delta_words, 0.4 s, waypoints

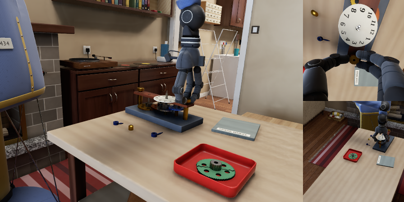R 122 192 731, 1 100 0, 55 -1 84, 16, tips 0 -21 158, 15 15 160, -15 18 160. Camera 278, 1 26 97, 100 -4 0

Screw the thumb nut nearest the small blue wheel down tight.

R right 2 away 1 tipaway 1 cw 41 close 14t500507497i500495498m500492496
